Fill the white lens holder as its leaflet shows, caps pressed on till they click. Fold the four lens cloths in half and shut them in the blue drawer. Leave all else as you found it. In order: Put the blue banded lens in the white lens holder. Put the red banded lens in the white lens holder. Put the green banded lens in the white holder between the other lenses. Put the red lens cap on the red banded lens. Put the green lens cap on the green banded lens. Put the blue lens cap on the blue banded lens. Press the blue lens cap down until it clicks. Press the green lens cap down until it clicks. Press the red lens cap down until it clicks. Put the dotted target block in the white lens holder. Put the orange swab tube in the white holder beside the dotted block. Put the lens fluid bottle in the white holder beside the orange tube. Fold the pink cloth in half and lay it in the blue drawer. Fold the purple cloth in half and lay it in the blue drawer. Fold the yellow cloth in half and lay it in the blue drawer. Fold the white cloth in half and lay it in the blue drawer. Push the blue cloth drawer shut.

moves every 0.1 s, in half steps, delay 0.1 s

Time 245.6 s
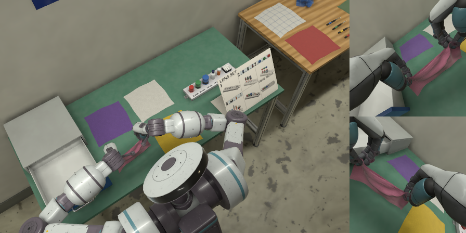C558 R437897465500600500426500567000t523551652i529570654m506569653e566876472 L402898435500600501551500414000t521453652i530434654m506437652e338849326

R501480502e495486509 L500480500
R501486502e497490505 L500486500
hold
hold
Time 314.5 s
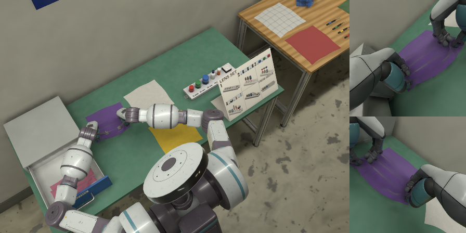C558 R404929510499600500442499581005t522549651i530575654m506573654e536876476 L362931488500600500530500405014t523457651i529425653m506419653e352870350

Rt500501500 Lm500502500
Ri500496499m500499500 Lt500497500i500502500m500503500
Lt500497499i500503499
Rt500499501i500498500 Lt500497499i500504499m500503500
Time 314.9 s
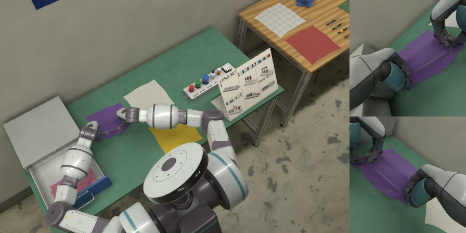C558 R404929509499600500441499581002t522550651i530572653m506572653e536876476 L362931488500600500531500405010t522454651i529426653m506422653e353871350

Rt500498501i500499500 Lt500497499
Rt500497501 Lt500499500
hold
Lm500502500
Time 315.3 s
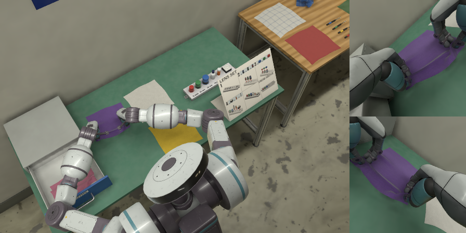C558 R404929509499600500441499581004t522548652i530572654m506572653e536876476 L362931488500600501530501405005t522451651i529430653m506423654e353871350

Rt500502499i500497499m500499500 Lt500498500i500502500m500503500
Rt500506498i500494498m500498499 L499508498
Lt500497499m500503499
Rt500505499 Lt500497499i500503499m500504499
Rm500498500
Lt500497499
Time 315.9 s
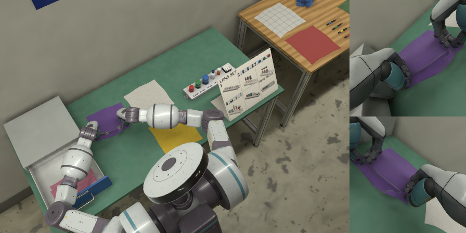C558 R404929509499600500442499581000t522551651i530571653m506571653e536876476 L362931489500600501530501405002t523450651i529430653m506425653e353871350

L500506497
Rt500504499
Ri500494499
Rt501506498i500493498m500497499 Lt500496499i500505499m500502500
Rt501513495i499489496m500495498 Lt501489496i500509497m500504498
R502508499t502514495i499488496m500494498 Lm500505499
Lt501488496i500510497
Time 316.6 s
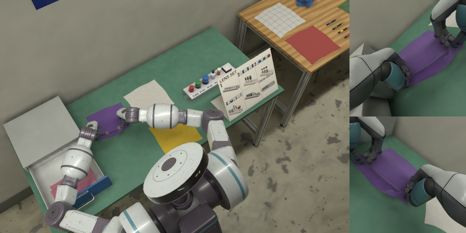C558 R404929509499600500441499581000t522551651i530571654m506569653e536876476 L362931488500600501531501405000t523449650i529430653m506428653e353871350

hold
Rt502515495i500488496 Lm500503499
Rm501495498 Lt501487495i500511496m500504499
Ri500487496m501494498
Rt502515494
hold
Rt501516494i499486495m500493497
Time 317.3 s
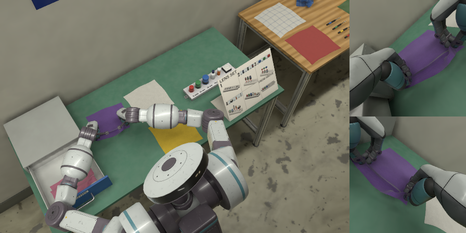C558 R404929509499600500441499581000t522551652i530570655m506568654e536876476 L362931488500600501531501405000t523449651i530430654m506429653e353871350

hold
Li499512496
hold
Lt501486495
L499508498m500503499
Lm500503499
hold
Lt501485495
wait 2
Rt502517494 Li500513495m500504499
Lt501485494
hold
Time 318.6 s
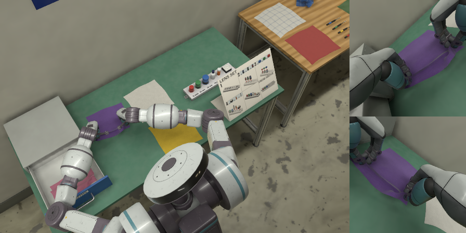C558 R404929509499600500441499581000t522551652i530570655m506568654e536876476 L362931488500600501531501405000t523449651i530430654m506432652e352871349

Rt502517493 Li499514495
hold
L500508500
R502504499 L500502500
R500496500 L500494500t501484494
R500478500500500497500 L501478502
R497460500500500497500 L501460502498500501500m500501500
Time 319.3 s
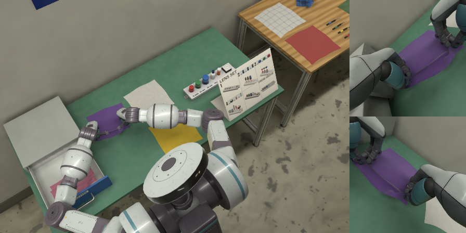C558 R404929509499600500441500581000t522551652i530570655m506568654e536876476 L362930488500600500531500405000t523449651i530430654m506434652e352870349

R499446498 L503446500
R500444500 L502440499
R498442504499498498500e495470517 L498438501500498500500
R497440505 L498440501e488470507
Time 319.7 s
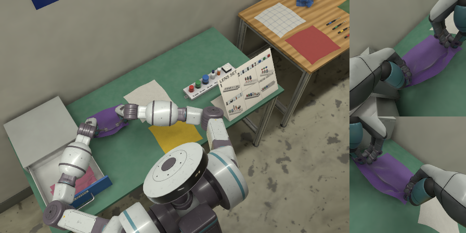C558 R404919509500600500441500581000t522551652i530569655m506568654e535872478 L362920488500600500531500405000t522448651i530430655m506434652e351867350

R497442505499498498500 L498442501497498500500
R497440505 L498438501
R497440505499498498500 L500440500499498498500
R497440505500496500500 L500440500500496500500
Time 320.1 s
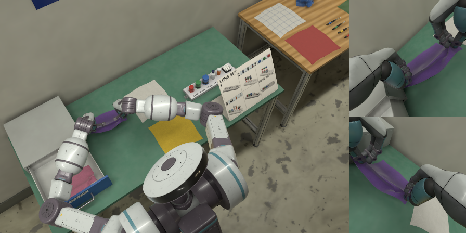C558 R403906510501600500440501580000t522551652i530569655m506568654e534866481 L362907489500600499532499405000t522448651i530430655m506434652e349861352

R498442501 L499440498
R499440498500498500500e497472513 L502440499500498500500e489472506
R500438497e496468514 L502438496e490468503
R503442495499498498500 L504440492500498500500
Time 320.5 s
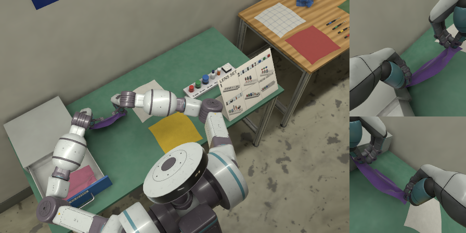C558 R403893511501600500439500579000t522551652i530569655m506568654e533861483 L362894489500600500534500406000t522448651i530430655m506434652e347856353

R504442492 L504440489
R502442490500498500500 L506442485499498498500
R503440487500498500500 L505440483
R504442486 L506442482498498501500
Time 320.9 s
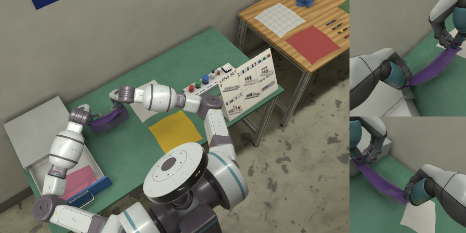C558 R403881509501600500438501578000t522551652i530569655m506568654e532856485 L363882486500600500535500406000t522448651i530430655m506434652e345851353

R504446486500498500500e496472508 L506450482498498501500
R503454487e496474508 L506454485
R502468490 L504468489
R501482494 L502482493499498498500
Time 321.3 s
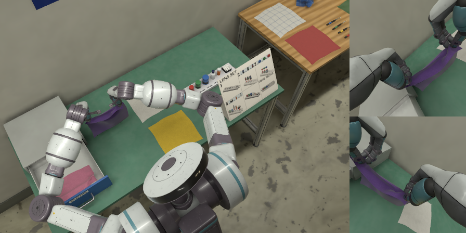C558 R404869506501600500437500577000t522551652i530569655m506568654e531850487 L364871483499600500536500407000t522448651i530430655m506434652e343847352

hold
R500498500 L500496500500500500500
hold
hold
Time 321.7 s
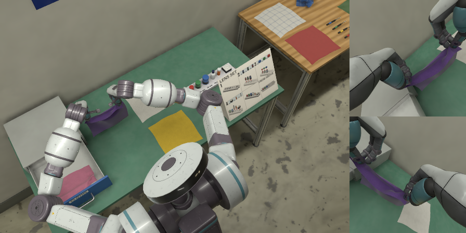C558 R404867506501600500437500577000t522551652i530569655m506568654e531849487 L364868482500600499537499407000t522448651i530430655m506434652e343846352

hold
hold
hold
hold
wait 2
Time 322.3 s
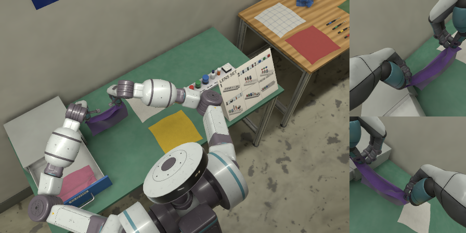C558 R404867506501600500437501577000t522551652i530569655m506568654e531849487 L364868482500600499537499407000t522448651i530430655m506434652e343846352

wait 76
R500492497 L500494497e496490498
R502484493500498500500 L502484493
R503468487 L504468486
R503456482 L505456481500498500500
R500446474500498500500 L501448473
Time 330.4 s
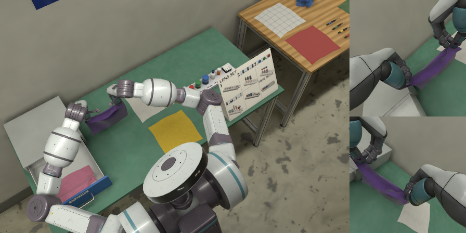C558 R405864504501600500436501577000t522551652i530569655m506568654e530848488 L365865481500600499537500407000t522448651i530430655m506434652e342844351

R498446468 L500446464500498500500
R495452463500498500500e485474504 L497452461
R494458461500498500500 L496460460500498500500
R491468461 L494470458
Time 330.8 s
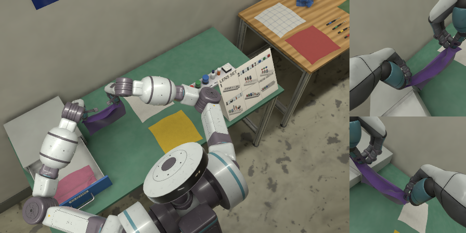C558 R404853498500600500435500576000t522551652i530569655m506568654e528844489 L365854474500600500538500407000t522448651i530430655m506434652e340839348

R488478456497498500500 L492478455499498498500
R484480451 L485482450
R479482445500498500500 L480484444500498500500
R475486440 L478488438500498500500e485488440
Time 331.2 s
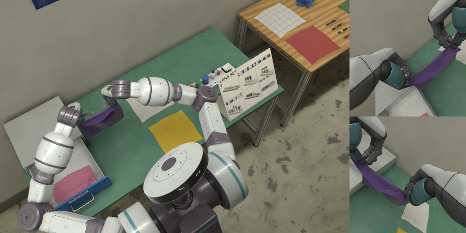C558 R402848489500600499434500575000t522551652i530569655m506568654e523842488 L363849465500600500539500408000t522448651i530430655m506434652e338837340

R471488439500498500500 L475488438499498498500e485486437
R468490441 L469490440499498498500
R468494444499498498500e455490492 L468494444
R465498451 L466498448
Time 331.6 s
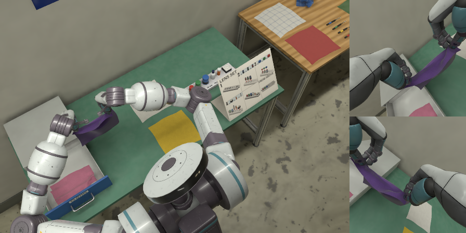C558 R396845477500600500433500574000t522551652i530569655m506568654e514841487 L358846452500600500541500409000t522448651i530430655m506434652e335835327

R462498453500498500500 L465498451500498500500
R461500455500498500500 L462498453
R461500455 L461502455
R456500456 L458500454
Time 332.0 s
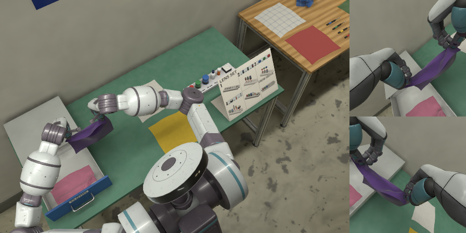C558 R389844467500600500432500573000t522551652i530569655m506568654e505840485 L351846441500600501541501409000t522448651i530430655m506434652e334834314

R455500457500498500500 L456500456499498498500
R455500457e451490483 L455500454
R455500457e451488481 L454502455e503484443
R455500457e453478484 L455500457
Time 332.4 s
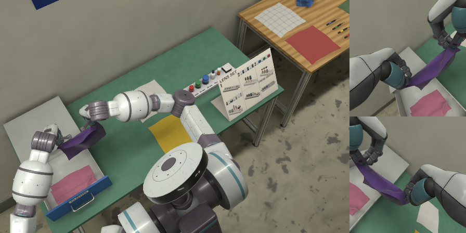C558 R380844457500600499431501573000t522551652i530569655m506568654e494839481 L342846432500600500542500409000t522448651i530430655m506434652e334833303

R455500457e461456490 L455498457
R453502458e468434495 L455500457
R452498457501498502500e469422494 L454498455500498500500
R452500454e463432486 L451504452
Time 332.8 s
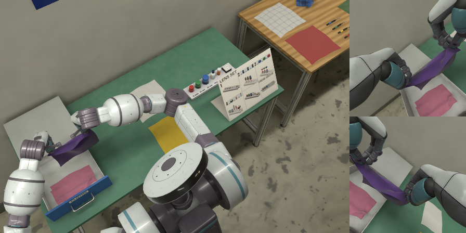C558 R370845448501600500431501573000t522551652i530569655m506568654e485830479 L332846423500600500542500409000t522448651i530430655m506434652e335830291

R449504449e453462477 L447506447
R443506448e444486468 L443506446
R444510450e444500466 L444510447
R453512458e454502468 L452512457
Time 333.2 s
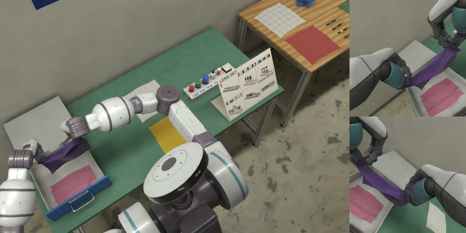C558 R359845438500600500431500572000t522551652i530569655m506568654e475821474 L322847412500600500543500410000t522448651i530430655m506434652e337827280

R464514468e467504475 L462514466
R481518482 L481520482
R494526492498498501500 L494526492
R500534500 L500534500
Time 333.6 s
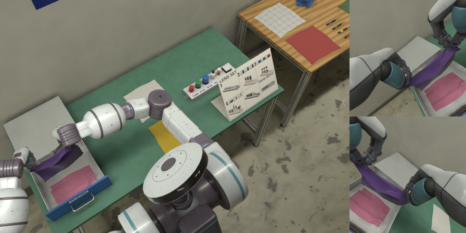C558 R351849431501600500431500572000t522551652i530569655m506568654e467821469 L314850405501600500543500410000t522448651i530430655m506434652e340825272

R501548502 L500546500
R500560500 L498560501
R500568500e507532502 L497568500
R500568500 L500568500
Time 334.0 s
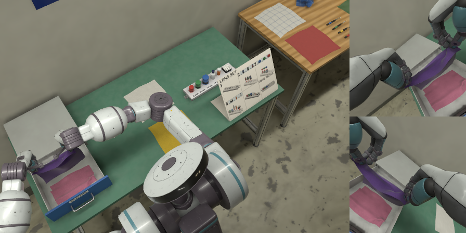C558 R351858431500600500430500572000t522551652i530569655m506568654e468828469 L314859405500600500543500410000t522448651i530430655m506434652e340826270

R501562502 L502562499
R500544500 L501546502
R500528500 L500530500
R502514499
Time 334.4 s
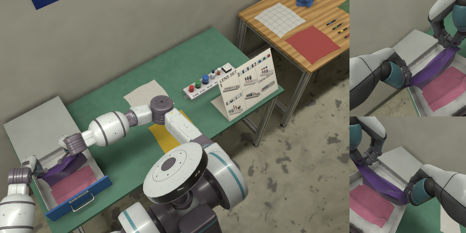C558 R351870431500600500430500572000t522551652i530569655m506568654e470834469 L314872405500600500543500410000t522448651i530430655m506434652e341828268

R500506500 L500504500
R500500500
hold
hold
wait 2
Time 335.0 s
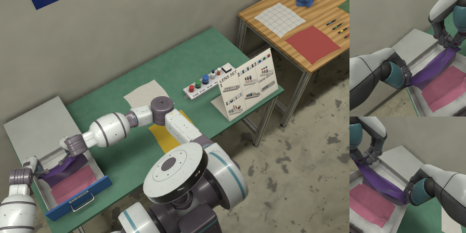C558 R351872431500600500430500572000t522551652i530569655m506568654e470835469 L314873405500600500543500410000t522448651i530430655m506434652e341828268

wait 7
R500504497 L502504496
R501510494 L502510493
R504518492502502499500 L504518492
R502522493 L502522493
R494520502e499502498 L494520502500498500500
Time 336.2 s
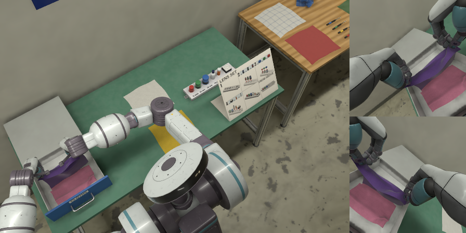C558 R352874430500600500431500572000t522551652i530569655m506568654e470836468 L314875404500600500543500410000t522448651i530430655m506434652e342828267

R485516517 L487516516
R480512532 L480512529
R478514536 L478514536e489518537
R479516535 L476514534
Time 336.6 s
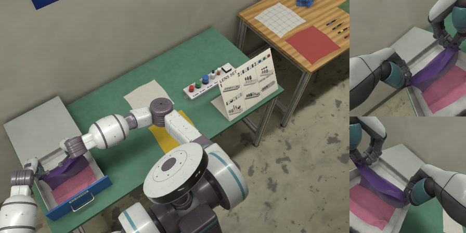C558 R349877432501600500431500572000t522551652i530569655m506568654e469837468 L312879406500600500544500410000t522448651i530430655m506434652e341830270

R481518528 L480518529
R483524524 L483524524
R483524524 L483526524501500502500
R483526524503500503500 L485526525503500503500
